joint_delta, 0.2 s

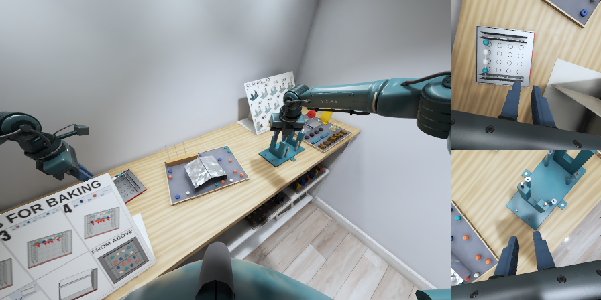R joints 104 29 -125 67 -79 57 40, 641 -248 173, 29 -4 -96, -8 -100 2, 24. L joints 108 75 -117 96 -81 70 -33, 456 409 176, 12 -14 -98, -79 -62 -1, 18. Torso joints 486. Base. Camera 113 -4 572, 76 -3 -65, -4 -100 0

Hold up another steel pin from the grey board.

L505511507519505502504500 B500500500
